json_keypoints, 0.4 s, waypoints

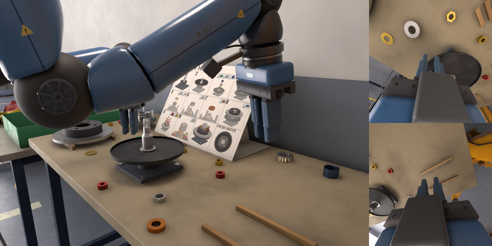R 459 -396 188, 15 -6 -99, -42 -91 -1, 18. L 514 84 89, 0 0 -100, 50 -87 0, 18. Base. Camera -1 -620 341, 71 65 -26, 67 -74 -2
{"right": {"points": [441.3, -389.4, 306.2, 466.8, -379.1, 187.9, 450.9, -413.3, 187.5]}, "left": {"points": [513.4, 83.9, 209.0, 523.4, 68.0, 89.0, 504.6, 100.8, 89.0]}, "base": [0.0, 0.0, 0.000]}

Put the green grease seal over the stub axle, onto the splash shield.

{"right": {"points": [442.0, -389.0, 306.1, 467.4, -378.8, 187.7, 451.5, -413.0, 187.4]}, "left": {"points": [514.3, 84.1, 208.6, 524.2, 68.2, 88.6, 505.3, 100.9, 88.6]}, "base": [63.1, -30.7, 0.103]}
